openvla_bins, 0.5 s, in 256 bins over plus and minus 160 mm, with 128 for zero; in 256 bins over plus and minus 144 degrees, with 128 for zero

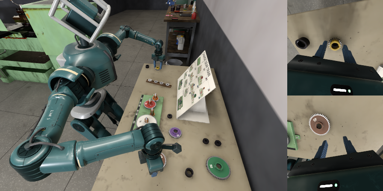R 31 277 557, 3 75 66, 25 63 -74, 51. L 129 -261 1293, 2 75 66, 84 35 -43, 50. Base. Camera 687, -3 -75 -66

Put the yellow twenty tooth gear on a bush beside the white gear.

128 128 128 128 128 128 117 128 129 129 128 128 128 23 128 128 128
